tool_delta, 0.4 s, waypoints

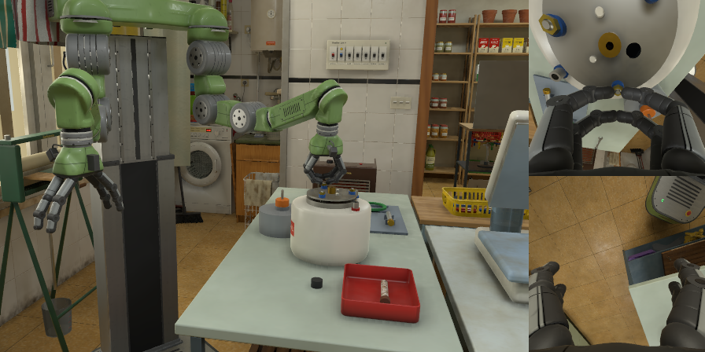R -370 296 942, -1 100 0, 49 1 87, 126, tips 19 -86 139, 18 86 140, -18 86 139, -18 -86 139. L 174 313 1359, -1 98 18, -100 0 -10, 7, tips 18 12 130, 18 -11 131, -18 -6 129, -18 6 129. Base. Camera 503, 0 21 98, 100 -1 0

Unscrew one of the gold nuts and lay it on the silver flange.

R500500500t500500500i500500500m500500499r500500500 L500500500500500500504t500503500i500497500m500496500r500504500 B500500500
